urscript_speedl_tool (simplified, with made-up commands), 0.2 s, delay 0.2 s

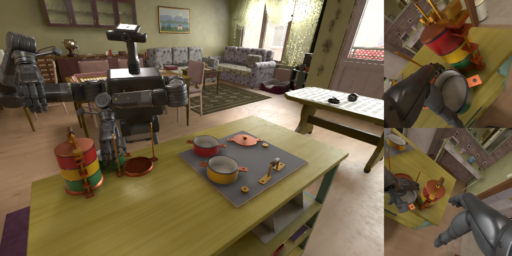R -539 233 678, 0 100 0, 56 0 -83, 96, tips 15 -12 123, 21 106 124, 4 106 125, -13 107 122, -28 104 102. L -348 462 698, 0 100 0, -30 0 95, 96, tips 15 28 114, 21 -121 114, 4 -122 115, -13 -122 112, -29 -117 92. Base. Camera 508, 1 43 90, 100 -1 0

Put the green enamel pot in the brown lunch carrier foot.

right: speedl(in_tool([0.000, 0.000, 0.000, 0.00, 0.00, 0.00]), a=5)
right: rq_move(0)
right: set_thumb([0.000, 0.000, 0.000])
right: set_index([0.000, 0.000, 0.000])
right: set_middle([0.000, 0.000, 0.000])
right: set_ring([0.000, 0.000, 0.000])
right: set_little([0.000, 0.000, 0.000])
left: speedl(in_tool([-0.001, 0.000, 0.003, 0.00, 0.00, 0.00]), a=5)
left: rq_move(0)
left: set_thumb([0.000, -0.014, 0.004])
left: set_index([0.000, 0.010, 0.004])
left: set_middle([0.000, 0.017, 0.007])
left: set_ring([0.000, 0.017, 0.012])
left: set_little([0.000, 0.012, 0.010])
set_base([0.000, 0.000, 0.00])
